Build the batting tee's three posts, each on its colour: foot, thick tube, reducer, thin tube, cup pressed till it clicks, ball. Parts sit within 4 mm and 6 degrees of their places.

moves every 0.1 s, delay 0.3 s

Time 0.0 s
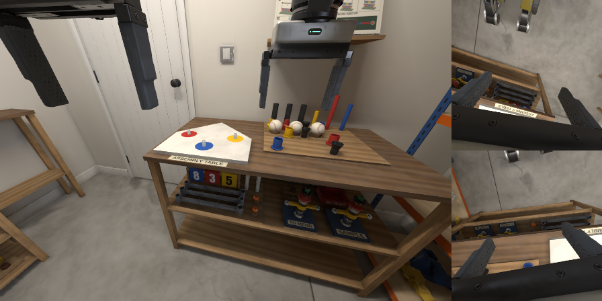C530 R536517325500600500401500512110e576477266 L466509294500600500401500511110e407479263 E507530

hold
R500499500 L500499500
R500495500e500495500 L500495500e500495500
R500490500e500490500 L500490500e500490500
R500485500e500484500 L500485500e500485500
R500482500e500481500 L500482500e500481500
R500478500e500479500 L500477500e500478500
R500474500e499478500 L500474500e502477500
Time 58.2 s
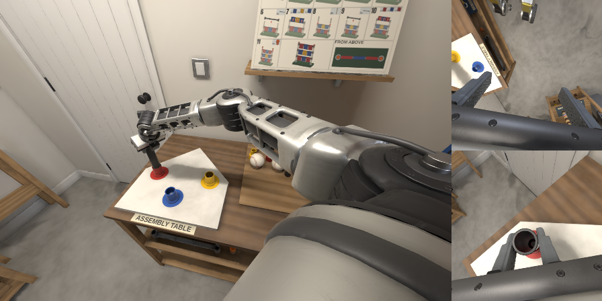C540 R418602375456581539566500575032e510538334 L428505243500600500427500431110e413475177 E457540

R500504501
R500504500
R500505500
R500506500
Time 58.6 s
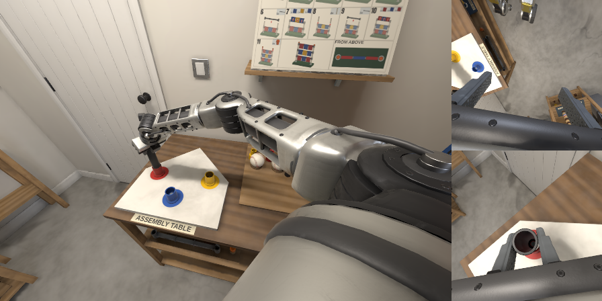C540 R418605375456581539566500575032e509539334 L428505243500600500427500431110e413475177 E457540

R500505500
R500504500
hold
hold
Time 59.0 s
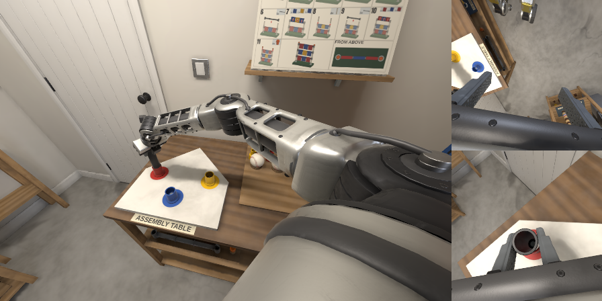C540 R418607375455581539566500575032e509541334 L428505243500600500427500431110e413475178 E457540

hold
R500500500
hold
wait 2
R500500500500500500521
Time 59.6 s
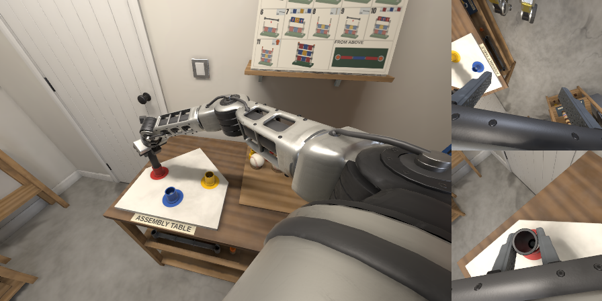C540 R418607375455581539566500575032e508541334 L428505243500600500427500431110e413475178 E457540

hold
hold
hold
R501496499
R504484497
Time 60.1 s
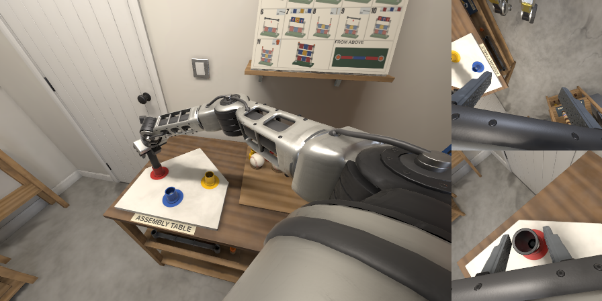C540 R418607375455581539566500575053e509541334 L428505243500600500427500431110e413475177 E457540

R506473495
R506468495
R509473496
R515484501500502500500
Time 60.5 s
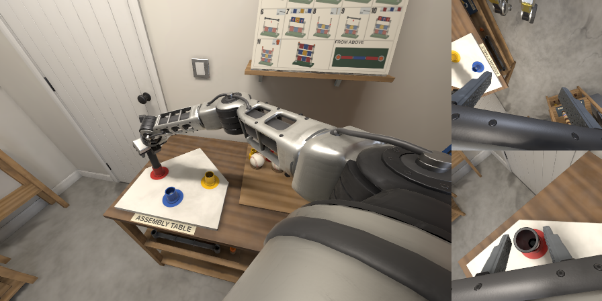C540 R420603374455581539566500575053e512537336 L428505243500600500427500431110e413475177 E457540

R526494506499505499500
R540501510499508499500
R550503513499510499500
R554504514499511499500
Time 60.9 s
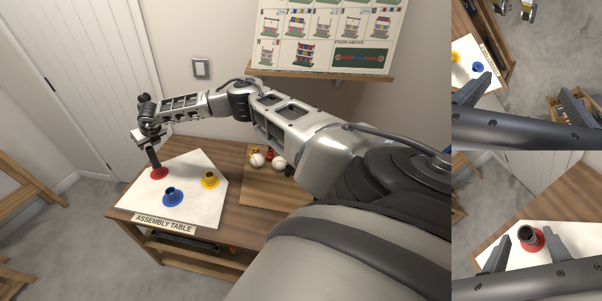C540 R423594374456580540567500575053e517532338 L428505243500600500427500431110e413475178 E457540

R554504514499511499500e541496506
R554504513499511500500e541495502
R554504513499511500500e540497500
R554504513499511499500e539499498
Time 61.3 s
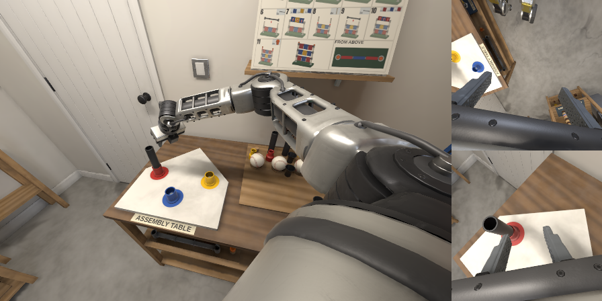C540 R443594379463582544576500565053e532531342 L428505243500600500427500431110e413475177 E457540

R555504514499511499500e539500495
R555504514499511499500e539500493
R554504513499511499500e537501492
R554503513499511499500e535501490
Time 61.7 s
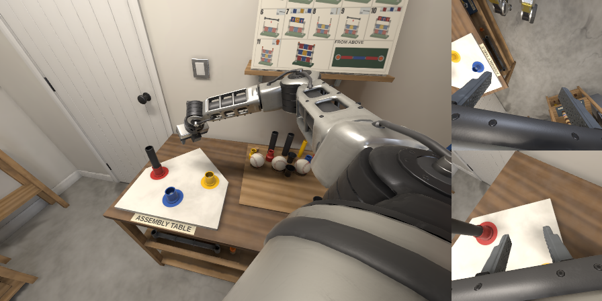C540 R466596384470582549586500552053e550530342 L427505243500600500427500431110e413475177 E457540

R554504513499511499500e534502488
R555504513499511499500e532502488
R554504513499511500500e531501486
R553503513499510500500
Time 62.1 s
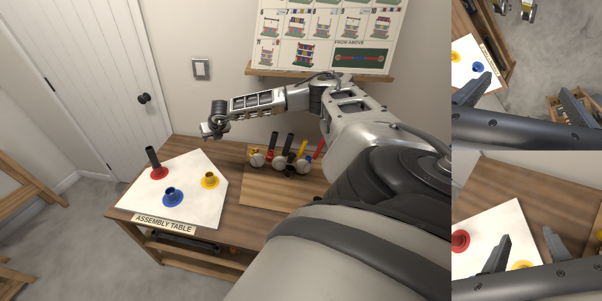C540 R489597390479583552593500537053e566530338 L428505243500600500427500431110e413475177 E457540

R549503512499510500500
R541503509499508500500
R536502508499507499500
R538501509500508499500
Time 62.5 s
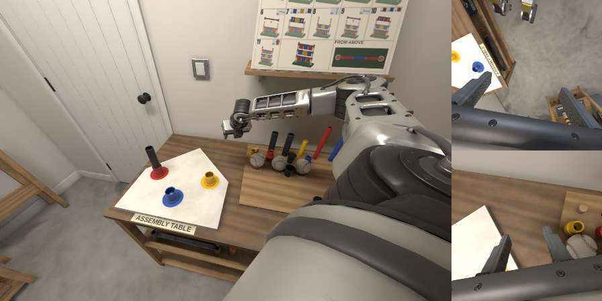C540 R512599396488584553598500522053e579531333 L427505243500600500427500431110e413475177 E457540

R543500510500509500500
R549500512499510500500
R553499513499510500500
R554499513499511500500
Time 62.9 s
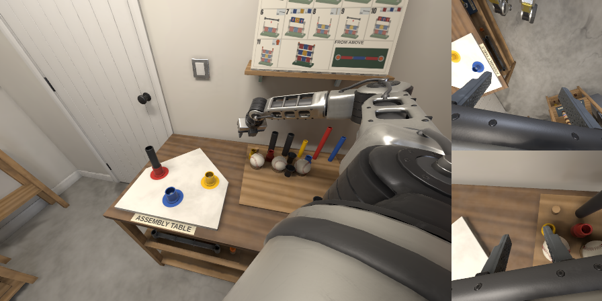C540 R532600400495585553600500508053e588531326 L428505243500600500427500431110e413475177 E457540

R555499512499511500500
R554499513499511500500
R554499513499511500500
R553499512499511500500
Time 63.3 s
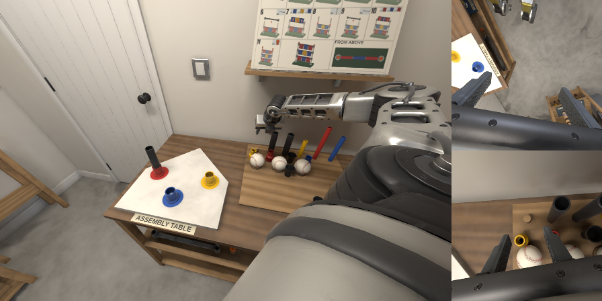C540 R551600405502585552600501495053e593532322 L428505243500600500427500431110e413475177 E457540

R549499511499510500500
R540499510500508500500
R528503507500505499500
R516509504500503499500
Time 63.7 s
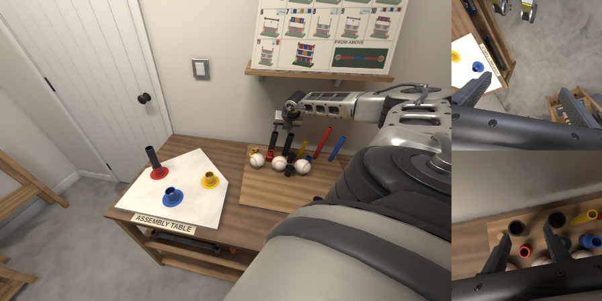C540 R575599410510586549598501479053e596532319 L428505243500600500427500431110e413475177 E457540

R507511502
R503507500500501500500
hold
hold
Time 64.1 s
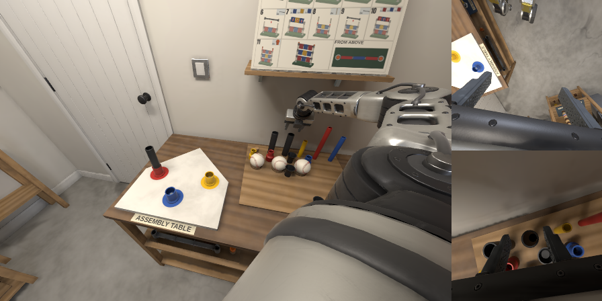C540 R588601414515586548596500470053e595532320 L428505243500600500427500431110e413475177 E457540

R498509501
R497518502
R498524501
R500524500
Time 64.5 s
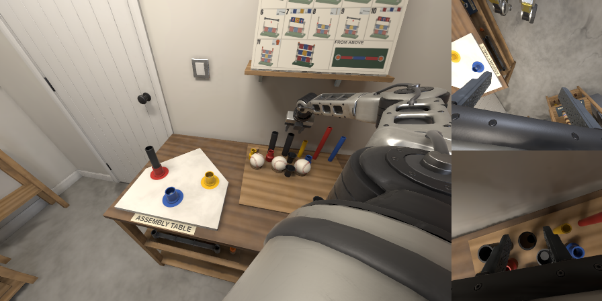C540 R588603413515586548595500470053e595532320 L428505243500600500427500431110e413475177 E457540

R500519500
R500514500
R500507500
hold
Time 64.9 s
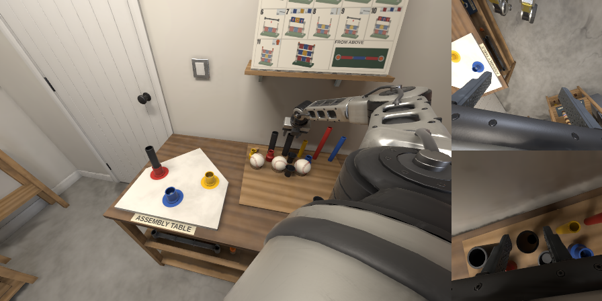C540 R588611414515586548595500470053e591533323 L428505243500600500427500431110e413475177 E457540

hold
R500500500500500500460
R500500500500500500460
R500500500500500500465
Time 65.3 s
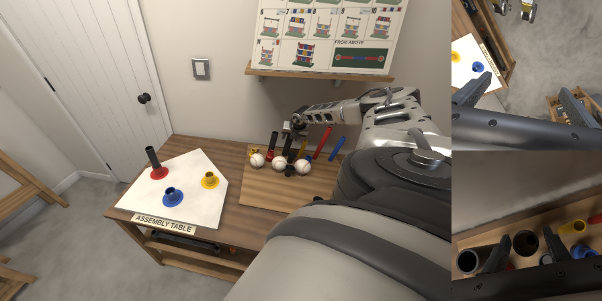C540 R588615414515586548595500470053e590534325 L428505243500600500427500431110e413475177 E457540

hold
R500494500
R500483500
R500475500
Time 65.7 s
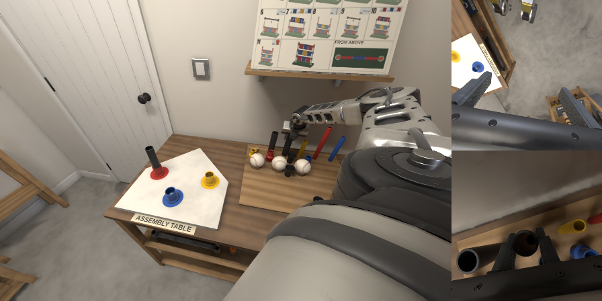C540 R588615414515586548595500470032e590534325 L428505243500600500427500431110e413475177 E457540

R500473499
R500480500
R500490500
hold
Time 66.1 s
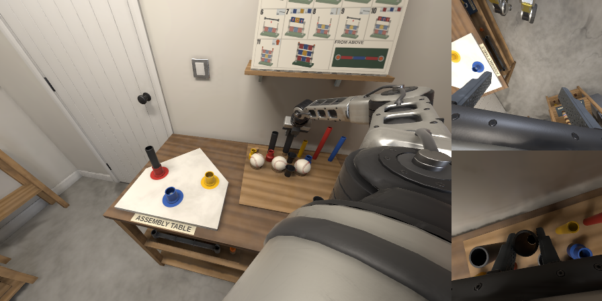C540 R587608414515586548595500470032e592533323 L428505243500600500427500431110e413475178 E457540

R500500500
hold
R494496499500499500500
R483489497
R473485490500496500500
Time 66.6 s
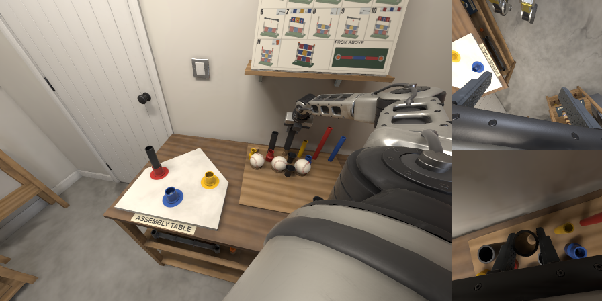C540 R588604414515586548595500470032e594532321 L428505243500600500427500431110e413475177 E457540

R466487480500493500500
R463490471500490500500
R460490466499489500500
R458490465499488500500e510500486
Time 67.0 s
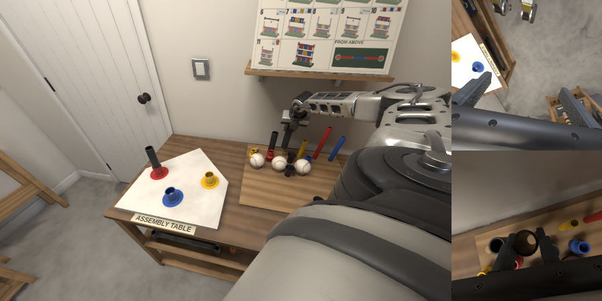C540 R581600412514586548596500473032e595531320 L428505243500600500427500431110e413475177 E457540

R457490465500488500500e509501488
R457489465500488501500e507501491
R457489465499488501500e504500494
R457489465499488500500e502500498
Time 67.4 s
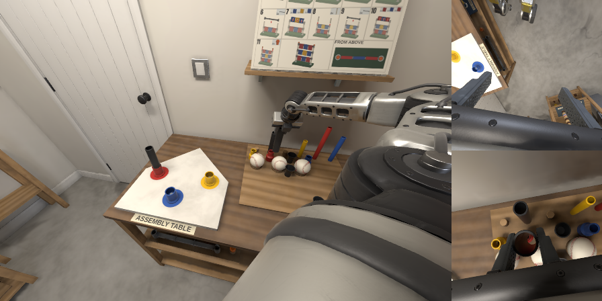C540 R565595398506586550599500488032e601530313 L427505243500600500427500431110e413475178 E457540

R458489465500488500500e500500500
R458488465500488500500e497500503
R458487465499488500500e495500506
R458486467499488500500e493500509
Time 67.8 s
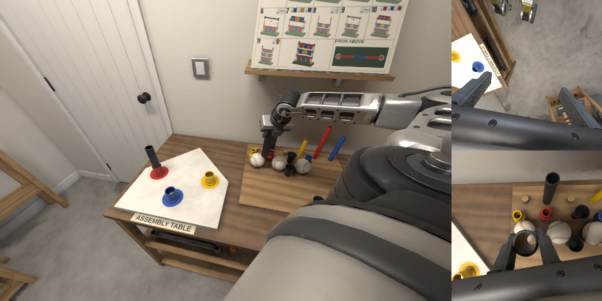C540 R546590383497586550600500505032e603530311 L428504243500600500427500431110e413475178 E457540

R459485468499488500500e490500513
R458487470500488500500
R454492474500488501500
R450498479500488500500
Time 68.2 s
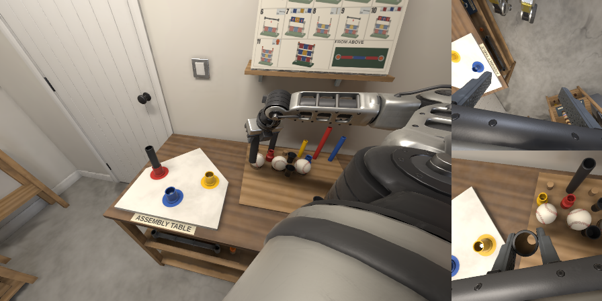C540 R529585368489587549597500523032e601531313 L428505243500600500427500431110e413475178 E457540

R448502482500487500500
R447506484500487500500
R447508485499488501500
R446509486500488501500e455499526
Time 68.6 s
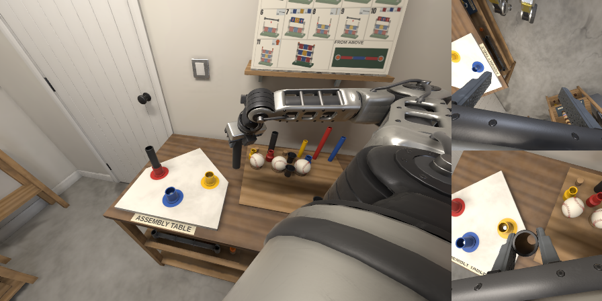C540 R509582357480587546592500540032e592530323 L427505243500600500427500431110e413475178 E457540

R446510486500487500500e452499522
R446511487500487500500e453500518
R447512487500488500500
R447512488500488501500
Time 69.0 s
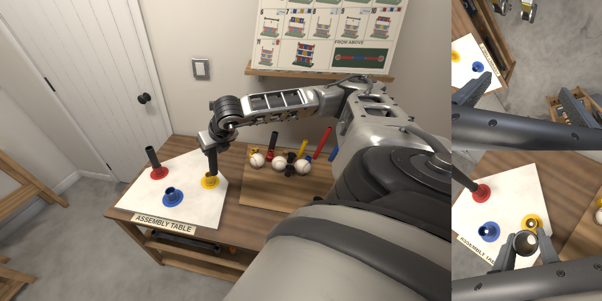C540 R484585350471587541581500558032e568531338 L428505243500600500427500431110e413475177 E457540

R447512488500488501500
R452511489500489500500
R459510491500491500500
R471511494500493501500
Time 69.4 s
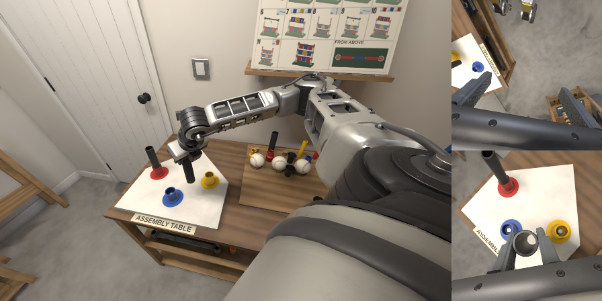C540 R464590345465587536571500570032e552532342 L428505243500600500427500431110e413475177 E457540

R484513497500496501500
R494512499
hold
hold
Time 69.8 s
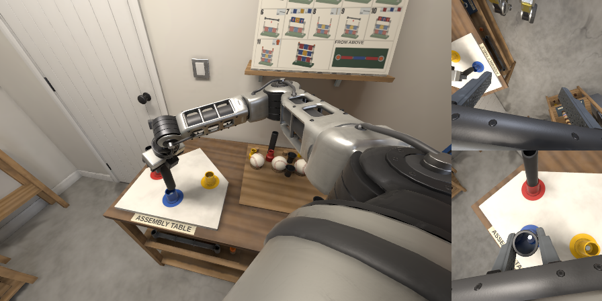C540 R446595341461587530561500579032e537535342 L428505243500600500427500431110e413475178 E457540

hold
hold
hold
R501502500
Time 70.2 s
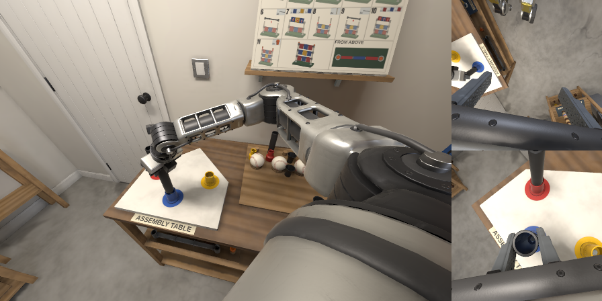C540 R444598341460587530560500580032e535537342 L428505243500600500427500431110e413475178 E457540

R501504500
R501505500
R500505500
R500505500
R500505500e499499500
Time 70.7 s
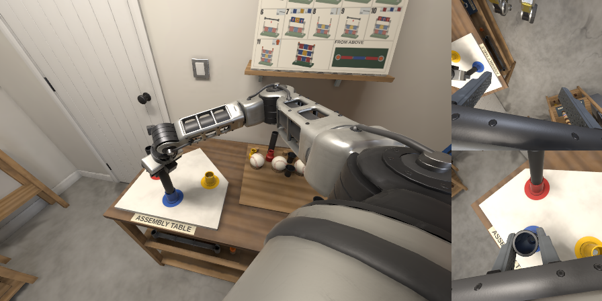C540 R445599341460587530560500580032e535537342 L428505243500600500427500431110e413475177 E457540

R500505500
R500505500
R500506500
R500506500
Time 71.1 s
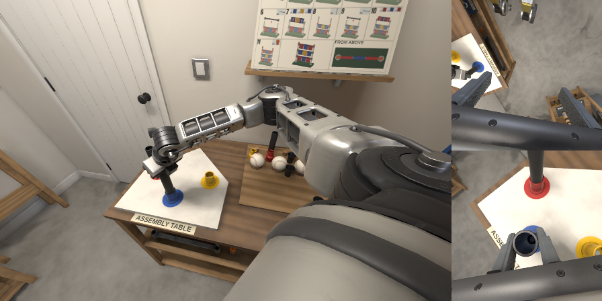C540 R445601341460587530560500580032e535538342 L428505243500600500427500431110e413475177 E457540

R500505500
R500505500
R500505500
R501505500
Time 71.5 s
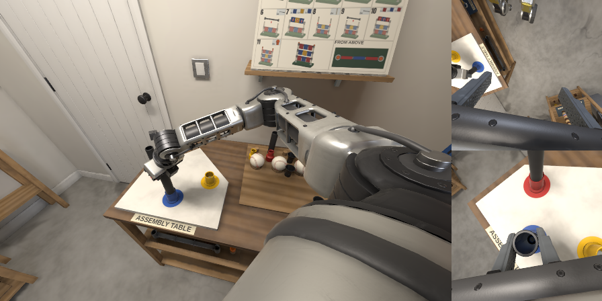C540 R445604341460587530560500580032e535539341 L428505243500600500427500431110e413475177 E457540

R501505500
R500505500
R500505500
R500505500
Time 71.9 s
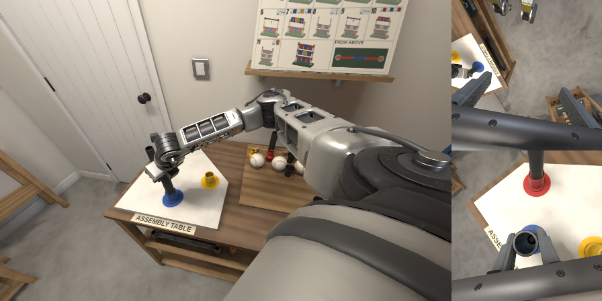C540 R445606341460587530560500580032e535540341 L428505243500600500427500431110e413475177 E457540

hold
hold
hold
R500500500
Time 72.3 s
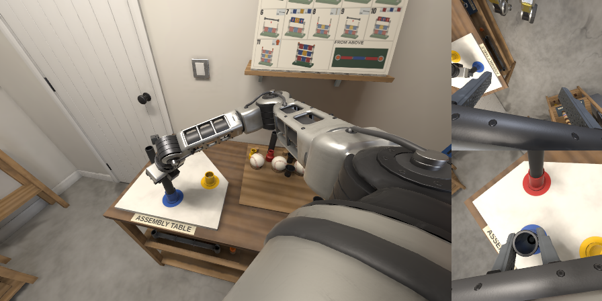C540 R445607341460586530560500580032e534541341 L428505243500600500427500431110e413475178 E457540

hold
hold
hold
R500500500500500500521
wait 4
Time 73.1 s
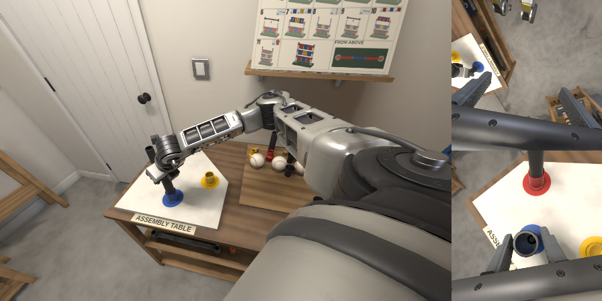C540 R445607341460587530560500580053e534541341 L428505243500600500427500431110e413475177 E457540

R502491499
R504479497
R505472496
R506474496
R512479502500502500500
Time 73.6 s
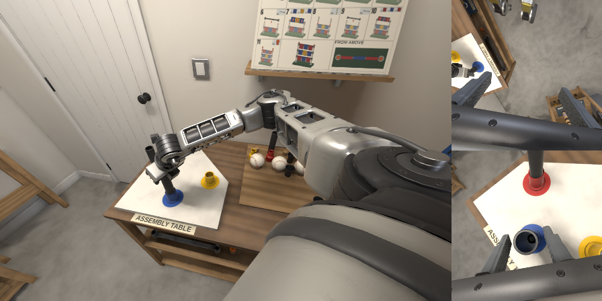C540 R445605340460587530560500580053e535541341 L428505243500600500427500431110e413475177 E457540

R522486508500505499500
R534487515500508499500
R542486520500510500500e539490498
R547485522500511500500e543490495
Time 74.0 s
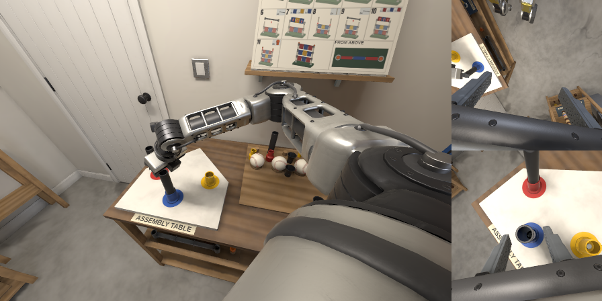C540 R450595340460586531562500579053e539536342 L428505243500600500427500431110e413475178 E457540

R548487522500512500500e544493492
R549489522500512500500e544494489
R549490522500512500500
R548495522500512500500
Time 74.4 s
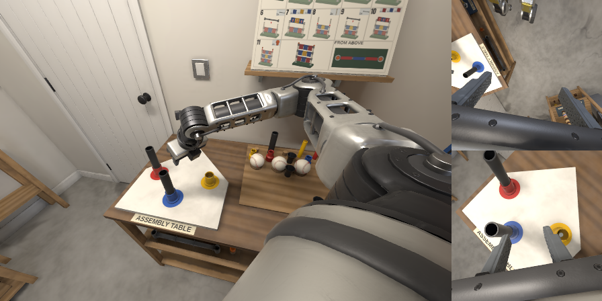C540 R468589348466587536573500569053e555533341 L428505243500600500427500431110e413475177 E457540

R547501522500512500500
R545508524500511499500
R544511527500511499500
R543512530500512500500
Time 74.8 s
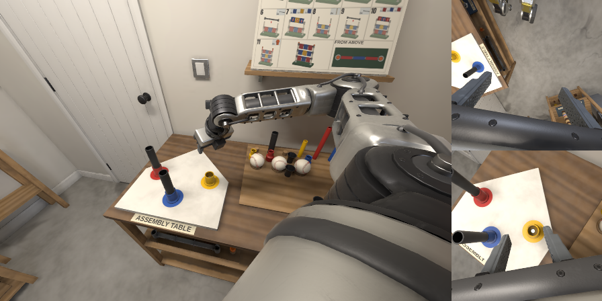C540 R488586358472586542584500554053e573531335 L428505243500600500427500431110e413475178 E457540

R543511531500512500500
R543510532500512500500
R543509533500512500500
R543509533500511499500
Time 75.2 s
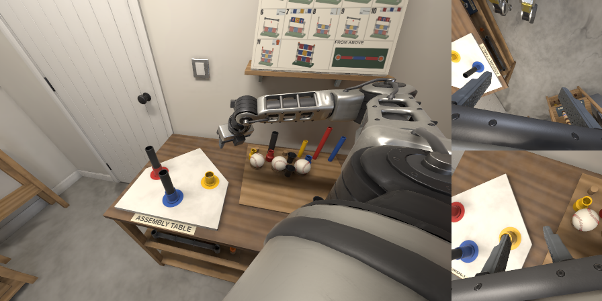C540 R507590370480587546592500540053e586531328 L428505243500600500427500431110e413475177 E457540

R542509533500511499500
R542509534501512500500
R543508534501512500500
R543507533500512500500
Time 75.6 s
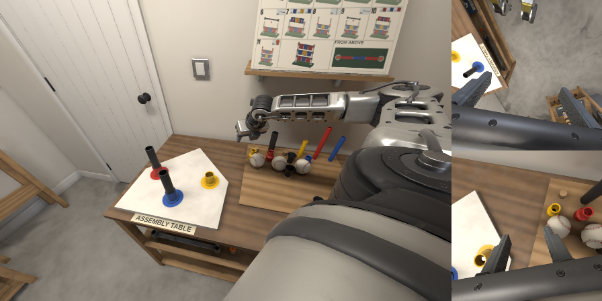C540 R525594384488587548597500524053e593531322 L428505243500600500427500431110e413475177 E457540

R542507533500511500500
R541508534500511500500
R542508534500512500500
R540507532501511500500
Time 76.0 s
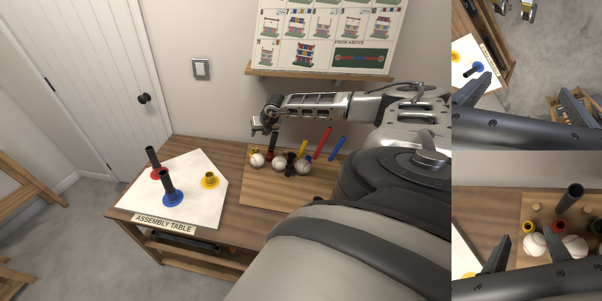C540 R544598398497587550600500506053e594531321 L428505243500600500427500431110e413475177 E457540

R536506528501510499500
R528505522500508499500
R518504515500505500500
R510503508
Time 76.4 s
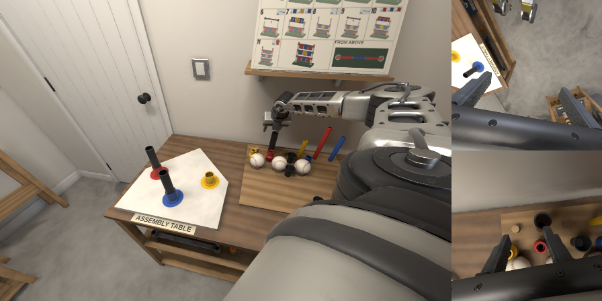C540 R561601412505587550599500490053e591532323 L428505243500600500427500431110e413475177 E457540

hold
hold
hold
R500509500500501500500
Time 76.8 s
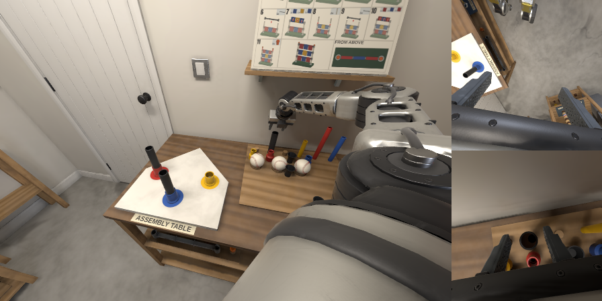C540 R568602418508587549599500484053e588533326 L428505243500600500427500431110e413475177 E457540

R499518500
R499524500500501500500
R499524500
R500520500
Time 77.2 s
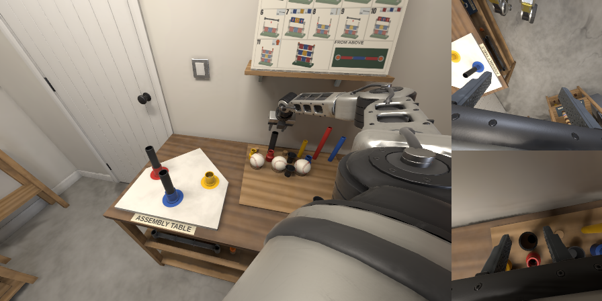C540 R568606418509587549598500483053e587534327 L428505243500600500427500431110e413475178 E457540

R500514500
R501507500
hold
hold
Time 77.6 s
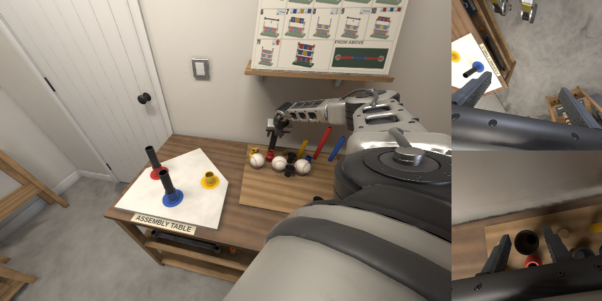C540 R568614418509587549598500482053e585536329 L428505243500600500427500431110e413475177 E457540

R500500500500500500460
R500500500500500500460
R500500500500500500460
R500500500500500500490
R500498500500500500490
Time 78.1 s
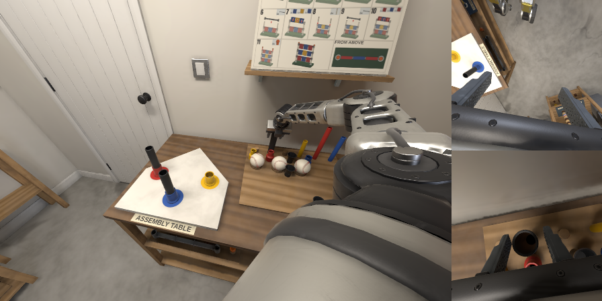C540 R568615418509587549598500482045e584537329 L428505243500600500427500431110e413475177 E457540

R500489500500500500490
R499478500
R499473500
R500475500
R500485500
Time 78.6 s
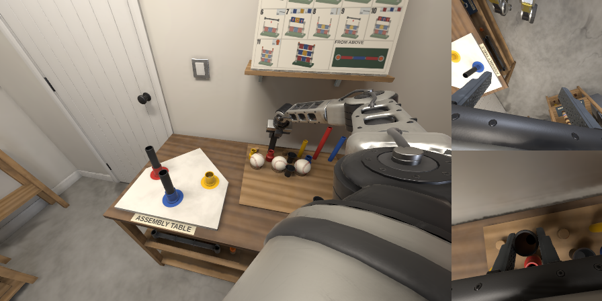C540 R568614418509587549598500482033e585536328 L428505243500600500427500431110e413475177 E457540

hold
hold
hold
R486498503
